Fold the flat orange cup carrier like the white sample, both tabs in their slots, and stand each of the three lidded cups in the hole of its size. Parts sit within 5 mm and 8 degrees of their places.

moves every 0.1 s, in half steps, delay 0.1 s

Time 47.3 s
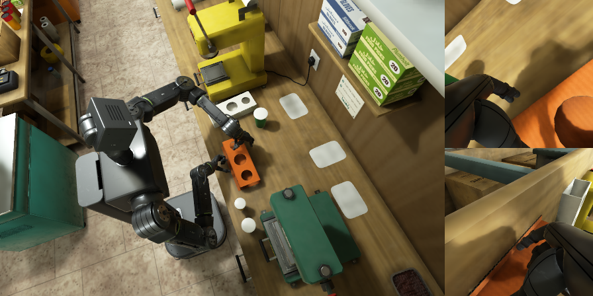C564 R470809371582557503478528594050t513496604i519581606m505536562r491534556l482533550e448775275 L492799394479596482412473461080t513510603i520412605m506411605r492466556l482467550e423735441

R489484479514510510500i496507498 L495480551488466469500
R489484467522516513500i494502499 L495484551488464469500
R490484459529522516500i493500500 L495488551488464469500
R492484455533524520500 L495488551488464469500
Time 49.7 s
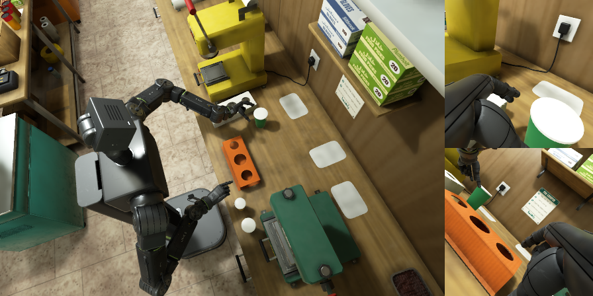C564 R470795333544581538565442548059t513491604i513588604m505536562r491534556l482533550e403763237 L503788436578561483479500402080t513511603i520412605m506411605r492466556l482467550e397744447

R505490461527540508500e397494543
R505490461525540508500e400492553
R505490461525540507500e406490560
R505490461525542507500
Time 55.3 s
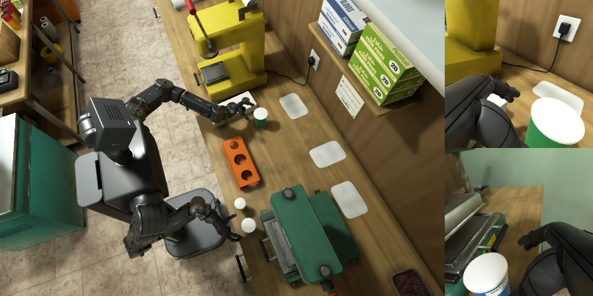C564 R483789290572568515521500402081t513490603i520588605m505590605r491534556l482533550e381769270 L503788437577561483479500402080t513511603i520412605m506411605r492466556l482467550e397744447

L531514490t500494502i500503501m500503500r500500499l500500499
R500500498 L541520488t500498501i501500500m499500500r499500500l501500500
L546522485t500500501i500497499m500501500r499500500
L545522488i500497499r500500501
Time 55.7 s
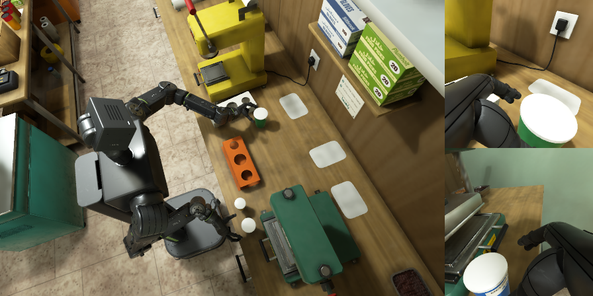C564 R483789290572568515521500402081t513490603i520588605m505590605r491534556l482533550e381769270 L509791435578561483479500402080t513507604i520415606m505412605r491466555l482467550e401746444

L533516489e536510481
L521510493
L511504494
hold
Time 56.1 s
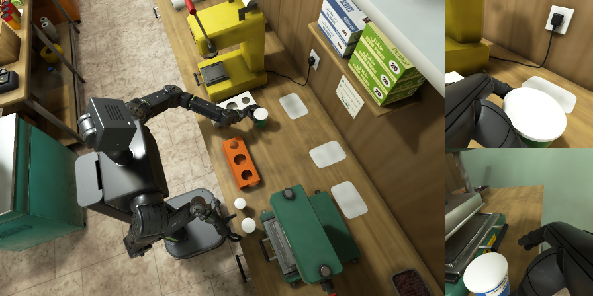C564 R483789290572568515521500402081t513490603i520588605m505590605r491534556l482533550e381769270 L515794434578561483479500402080t513509604i520414605m506412605r492466556l483467550e407749440

L500500498i501498499
Lt500494501i500502500m500503500
Lt500488501i500507500m500508500
Lt500486501i500509500m500511500
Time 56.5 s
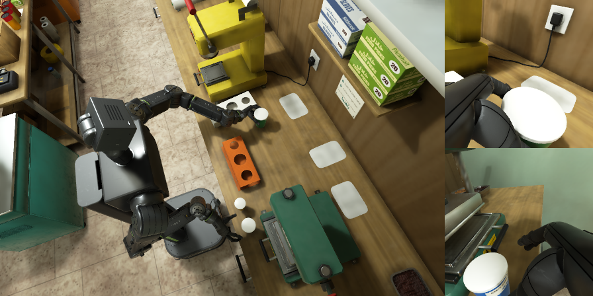C564 R483789290572568515521500402081t513490603i520588605m505590605r491534556l482533550e381769270 L515794434578561483479500402074t513504605i520417606m506415605r492466556l483467550e407749440

Lt500489500m500512500
Lt500503500i501495499m500511500
Lt500497501i500500501m500499500r500500499
Lt501489501i500503501m500501500r500500497l500500498
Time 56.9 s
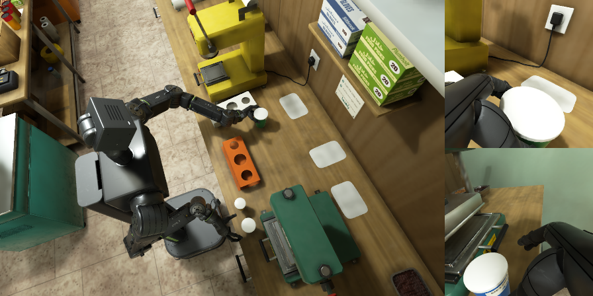C564 R483789290572568515521500402081t513490603i520588605m505590605r491534556l482533550e381769270 L515795434577561483479500402066t513500605i520419606m506424606r492466556l483467550e407749440

Lt501481500i499508501m500501500
L500496498t501485499m500505499
L497488496500502500500r500500498l501500498
L495476491m500506500r500500498
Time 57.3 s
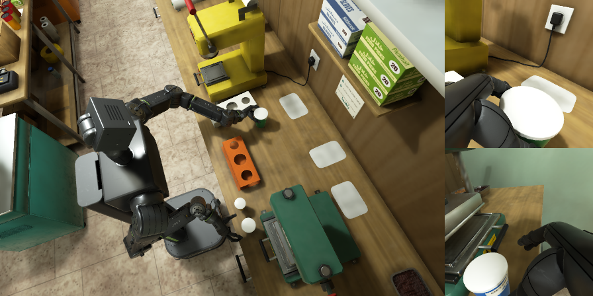C564 R483789290572568515521500402081t513490603i520588605m505590605r491534556l482533550e381769270 L515794434577561483479500402062t512496605i519421606m505422605r492466553l482467548e407749440

L489456479500506500500t501487500m500506500r500500498l501500498
L483440466500510500500r500500498l500500498
L474428447500516500500
L464428432500518500500r500500498l500500498e479472525
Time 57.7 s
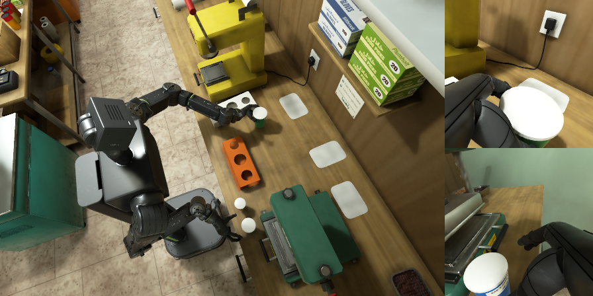C564 R483789290572568515521500402081t513490603i520588605m505590605r491534556l482533550e381769270 L512786429576561479474500403062t512497605i519421606m505423605r492466551l483467546e405746443

L458436417500520500500e481476521
Re505502495 L452446406500522500500r500499498l500499498e484484514
L449462398500524500500e485496508
L449472394500524498500e488504502
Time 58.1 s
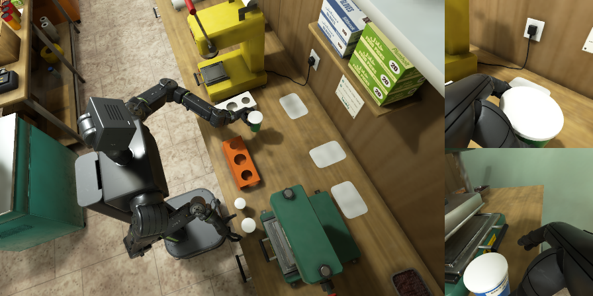C564 R483789290572568515521500402081t513490603i520588605m505590605r491534556l482533550e381769270 L505777414573561471463500407062t512497605i519421606m505422605r492466549l482466544e402743446

L446484392500522498500e493510495
L446492391500522500500t502487500r499499499l500499499
L446500391500522500500
L446506391500522500500
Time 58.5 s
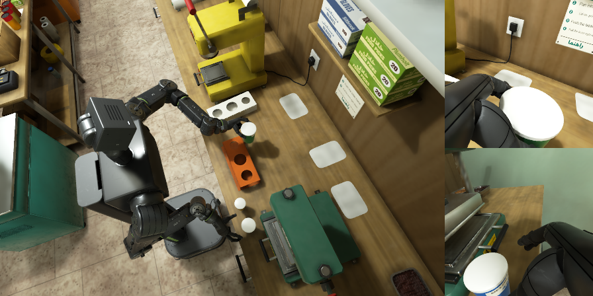C564 R483789290572568515521500402081t513490603i520588605m505590605r491534556l482533550e381769270 L496775396569561462451501413062t512497605i519421606m505423605r491465548l482465543e401745445

L449512396500520500500
L452516404500518500500e505532475
L461516425
L472512447498508500500
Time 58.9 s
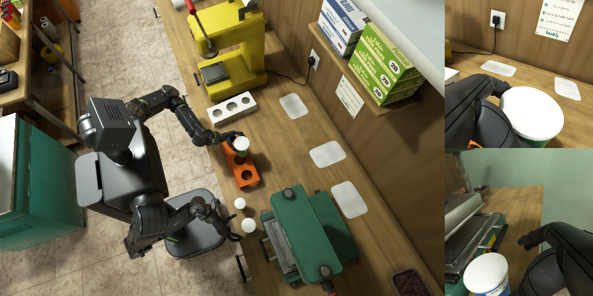C564 R483789290572568515521500402081t513490603i520588605m505590605r491534556l482533550e381769270 L488777380565561455443501418062t512497605i519421606m505423605r491465547l482465543e401751440

L484508470
L492504487500504500500
hold
hold
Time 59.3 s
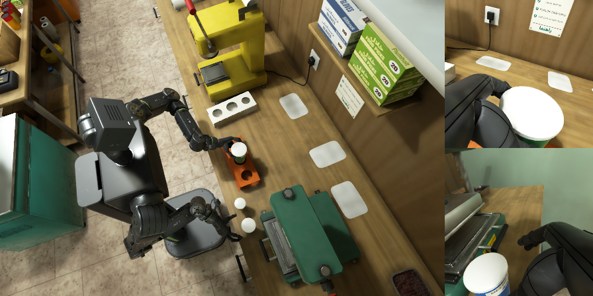C564 R483789290572568515521500402081t513490603i520588605m505590605r491534556l482533550e381769270 L486779376564561454441500419062t512497605i519421606m505423605r491465547l482465543e401753439

hold
R506504499t500501500i500501500m500499500 L498502498
R516510502t500506501i500497500m500497500 L497510496
R529518504t500506501i500495501m500495500 L497526496
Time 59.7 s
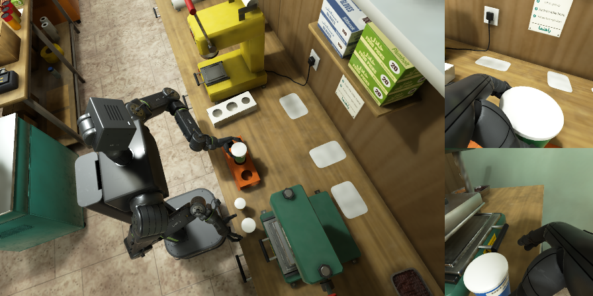C564 R484789290572568515521500402081t513491603i520588605m505589605r491534556l482533550e382770270 L486779376564561453441500419062t512497605i519421606m505423605r491465547l482465543e401753439

R539526507m500495500 L497540496
R543528506i500499500m500499500 L498552498
R541526506t500507501i500497500m500498500r500500499 L498556498e492514489
R533520505t500501500i500499500m500498500r501500500 L498552500e495510491
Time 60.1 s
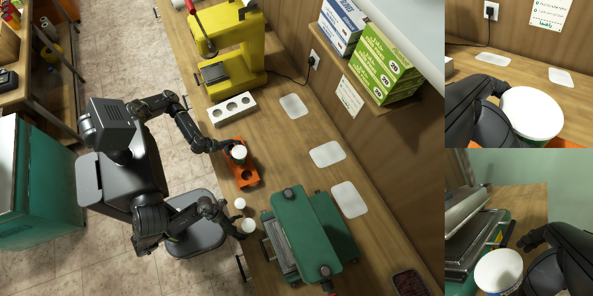C564 R491793291572568515521500402075t513496604i519583606m505585605r491534556l482533550e387773272 L486786376564561453441500419062t512497605i519421606m505423605r491465547l482465543e400755437

R523514503t500504500i500499500m500497500r500500499 L496542499e497508492
R512508500t500500499i500499500r500500501 L496528499
Rt500506500i500493500m500493500 L498516498t501490501i500504501m500504500r500499499
Rt500511500i500489500m500488500 Lt500497500i500501500m500501500r500499500
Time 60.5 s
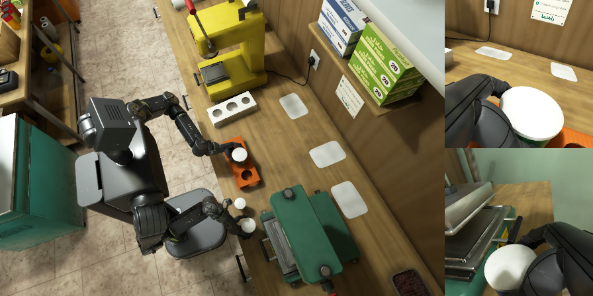C564 R495796292572568515521500402067t513501604i519580606m505581605r492534556l482533550e391775274 L486794376564561453441500419062t512497605i519421606m505423605r491465547l482465543e399757436

Rt500513500i501489500m500488500 Lt500501500i500499500m500499500r500501500
Rt500510500i501490500m500488500 Lt500501500i500499500r500501500
Rt500503500i500499500m500501500r500500499 Lt500502500i500498500m500498500
Rt500509500i499498500m500499500r500500498l501500499 Lt500502500i500498500m500497500
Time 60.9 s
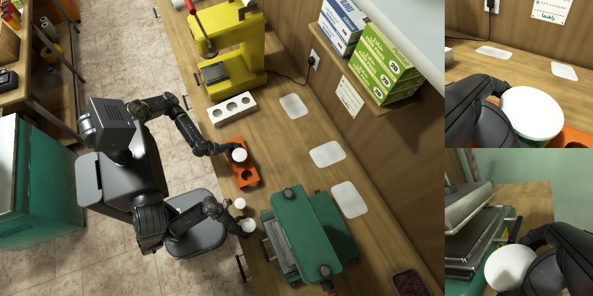C564 R495796292572568515521500402054t513505605i520572606m505572606r492534556l482533550e392775274 L486794376564561453441500419066t512499605i520419606m505421605r491465547l482465542e399757436

Rt501516499i499496500m500496499l501500498 Lt500506500i500496500m500493500r500500501l500500501
Ri499494500m500494499r500500497 Lt500506500i500494499r500501503l500501503
Rt501516499i500491500m500492499l501500498 Lt500505500i500493498m500496500l500502505
Rr500500498l500500498 Li500495498r500501505l500501504
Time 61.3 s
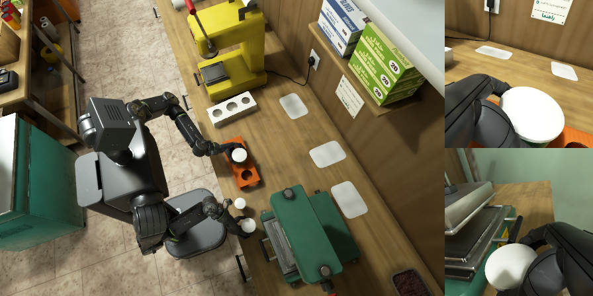C564 R495796292572568515521500402053t513508605i520574605m505573605r492534553l482533548e391775274 L486794376564561453441500419078t512505605i520413605m505415605r491466549l482466544e399757436

Rr500500498 Lr500500504l500500502
Ri499492500r500500498l500500498 L492494503l501500501
R498496500 L485488508t500501500r500499503l501500501
R498490502500498500500r500500498l500501498 L468472517500500502500r500500502
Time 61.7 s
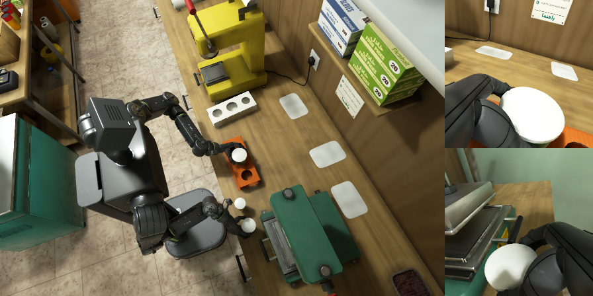C564 R495796292572568515521500402053t513507605i520573606m505572605r492534551l482533546e391775274 L486793376564561453441500419080t512506605i519412604m505415605r492466553l482467547e399757436

R501478506500494500500 L455458525t500504499i501499500m500496500l500500501
R504458516500488500500e513504492 L442444531503500504500l500500501
R510438529500482500500r500501498l500501498e523508493 L435438529i500499500l500500501
R516424544500474500500e533512501 L441442523503500504500l500500501
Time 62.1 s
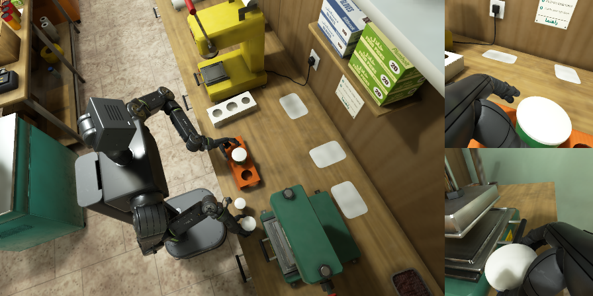C564 R495792294571568518525500403053t512507605i520573606m505572605r492534550l482534544e392775273 L478786381563563454441500419080t512509604i520411604m505411606r492466555l482467549e394753441

R522420555500468500500e530514528 L452452517503500504500
R525424565500462498500e535514531 L469468508
R524434571500458498500t502516499r500501499e544514522 L482482505
R521450574500456498500e549512503
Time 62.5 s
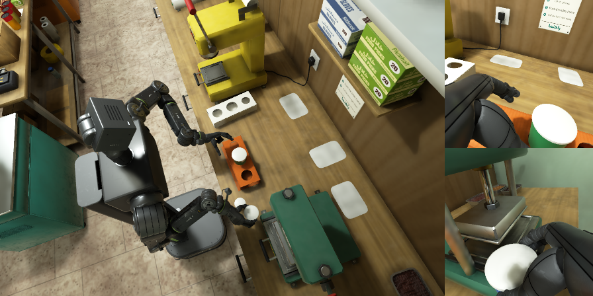C564 R499779304567568531542500409053t513507605i520573606m505572605r492535548l482535543e398777276 L471779384562564455441500419080t512510603i520412605m505411605r492466555l482467549e388746446

R515464575500456500500e548510493
R508478574500454500500
R504488574502454500500
R500496573502454500500e546502465
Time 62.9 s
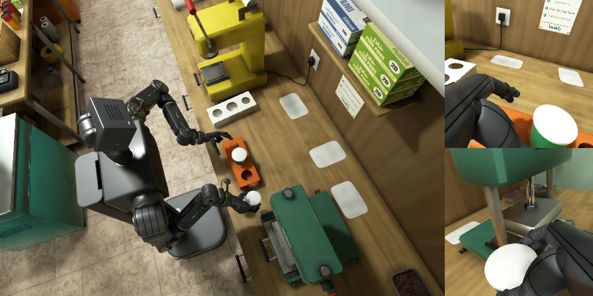C564 R502773319555568548567499425053t513507605i520573606m505572605r492535547l482535543e407779276 L470778384562564455441500419080t512510603i520412605m505411605r492466555l482467549e388746447

R494504574502454500500e547502463
R490510572500454500500e543500464
R488516574500454500500e536500473
R485518577502454500500e535498479
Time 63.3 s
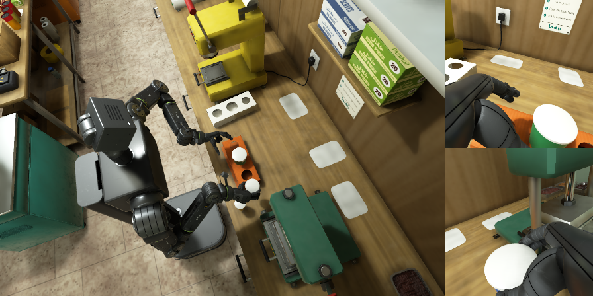C564 R501774331542568560582499443053t513507605i519573606m505572605r492535547l482535543e413780272 L470778384562564455441500419080t512510603i520412605m505411605r492466555l482467549e388746447

R481520579502454502500e536498483
R479522580502456502500e537498489
R478524576500458502500e536498495
R481522563500468500500e530500500
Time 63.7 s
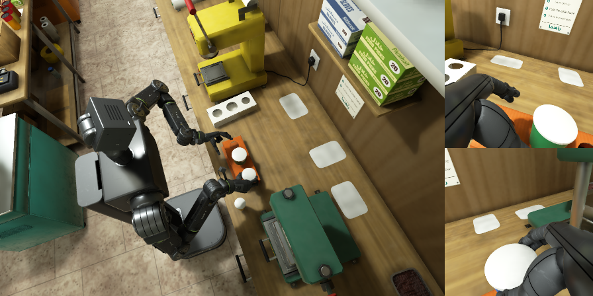C564 R497777345525568569594500466053t513507605i519573606m505572605r492535547l482535543e419779270 L470778384562564455441500419080t512510603i520412605m505411605r492466555l482467549e388746447

R484516547500476500500
R490510526
R495504511
hold
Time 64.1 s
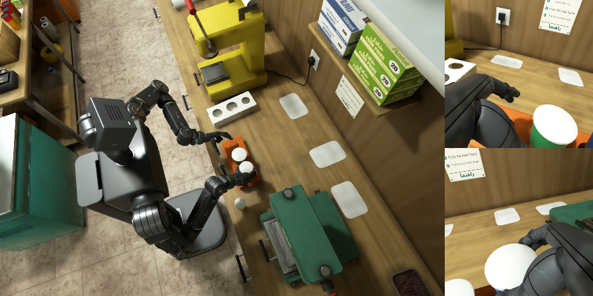C564 R495780353516568571598500478053t513507605i519573606m505572605r492535547l482535543e423779270 L470778384562564455441500419080t512510603i520412605m505411605r492466555l482467549e388746447

hold
hold
R498504498
R496512499
R495526497
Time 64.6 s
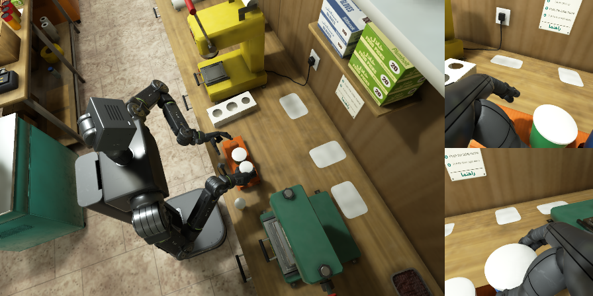C564 R495781353516568572598500479053t513507605i519573606m505572605r492535547l482535543e423779270 L470778384562564455441500419080t512510603i520412605m505411605r492466555l482467549e388746447

R495540497
R497552496
R498556498
R498552498
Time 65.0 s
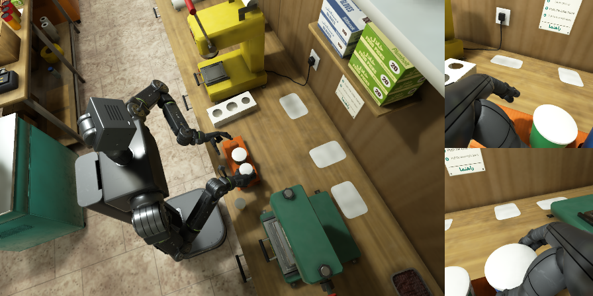C564 R495788353516568572598500479053t513507605i519573606m505572605r492535547l482535543e421779269 L470778384562564455441500419080t512510603i520412605m505411605r492466555l482467549e388746447

R498542498
R497528496
R498516498t501512499i500494500m500494499
R498508498t500504500i500498500m500498500
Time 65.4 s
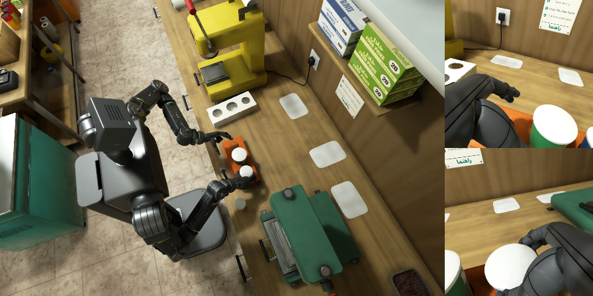C564 R494795353516568572598500479053t513507605i520573606m505572605r492535547l482535543e418779268 L470778384562564455441500419080t512510603i520412605m505411605r492466555l482467549e388746447

Rt500499500i500501500m500501500
Rt500499500i500502500m500502500
Rt500498500i500502500m500502500
Rt500498500i500502500m500502500
R500498498t500494500i500505500m500506500r500500501l500499501
Ri500504500m500505500r500498503
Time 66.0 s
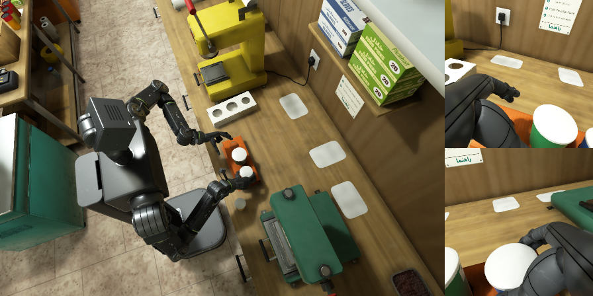C564 R494795353516568572598500479059t513504605i520576605m505575605r492535547l482535543e418779268 L470778384562564455441500419080t512510603i520412605m505411605r492466555l482467549e388746447

Rr500499505l500498504
hold
Rr500500502 L499498496t500498501i500503501m500502500
Rr500500502l501500504 L500498486500502500500t500496501i500505501m500505500
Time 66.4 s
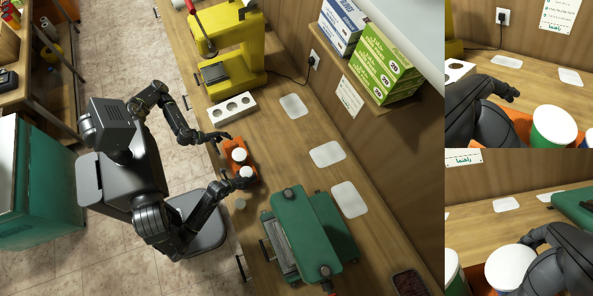C564 R495795353516568572598500479067t513500605i520580606m505580605r492534551l482533546e418779268 L470778384562564455441500419080t512510603i520412605m505411605r492466555l482467549e388746447

R498498498 L502498471500506500500t500495501
R499490494 L506496443500514500500i500502500m500504500e533524479
R503476492502500500500r500500502 L510494414500520500500t501496501i500497499m500501500e548534469
R512454486 L512494389500528500500t501501500i501495498m500501500e562544455
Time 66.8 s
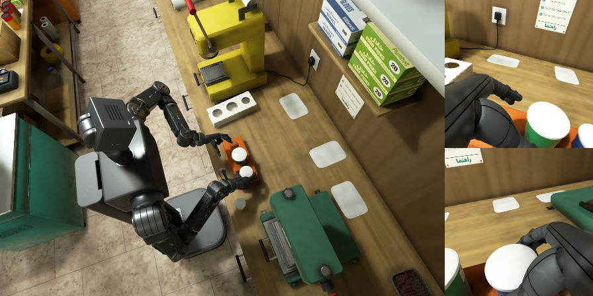C564 R494794353516568572598500479068t513499605i520580606m505580605r492534553l482533549e418779268 L471778378559564452437500422075t512505604i519420607m505416605r492466555l482467549e392750444

R528432484t500496500i500504500m500504500 L513498377500530500500e567546446
R550416483502500500500t500491499i500509499m500509500r500500501 L514506371500534500500t500496501i500498499m500504500r500500499e568546440
R573406488504500499500t500491499i500509499m500509500e592490505 L518514370500534500500t499500500i500496499m500501500r500500501e568540436
R590404491e607486513 L522526374500536498500t500499500e566534436
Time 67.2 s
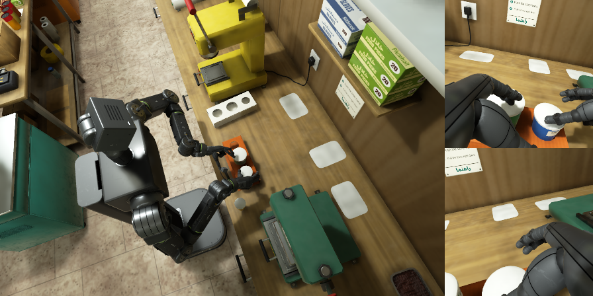C564 R500783351516567572598500479080t513493604i520586605m505585606r492534555l482533550e428779268 L473779357550564442424500434072t513504605i519419607m505418605r492466555l482467549e404758434

R600406494504500499500e614478518 L525538379500536498500t500494501i500498500m500503500r500500499e560528437
R598412496m500501500 L529550391500534500500t500500499i500500499m500499500r500499500e554522442
R591420497504500497500 L529556405500530500500t500497501i500499500m500502500r500500499e547516447
R568438496504500497500 L526554430498524500500t500504499m500498500r500500501
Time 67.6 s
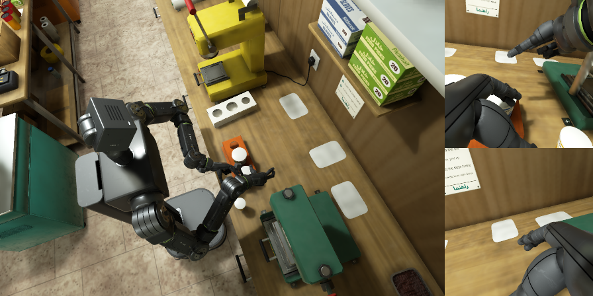C564 R517768350516566574598501479081t513490603i520588605m505589605r492534555l482533550e446775271 L478785337538564434413500451070t513501605i519418606m505419605r492466555l482467549e413762423

R544458496 L520542453498518500500i500500499
R520476497 L511526476i500502500
R506488499
hold
